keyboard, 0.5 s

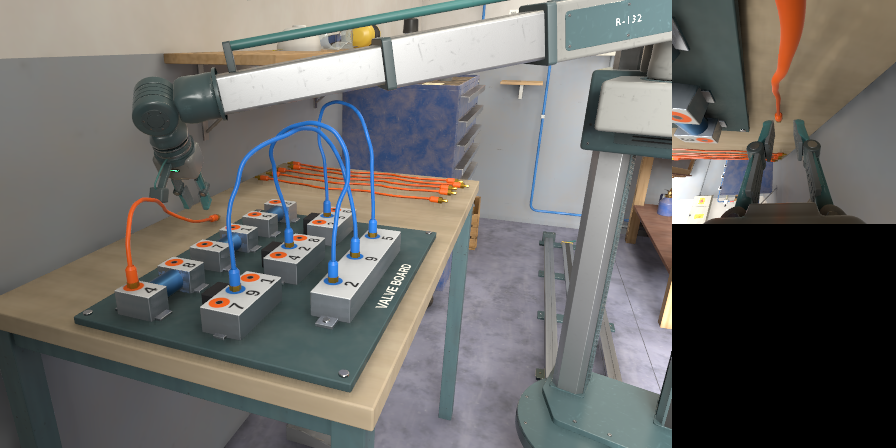R -269 290 937, 6 84 54, -99 0 12, 24. Base. Camera 355, 0 34 94, 100 0 0

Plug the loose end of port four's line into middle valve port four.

> d12 f34 w36 e3
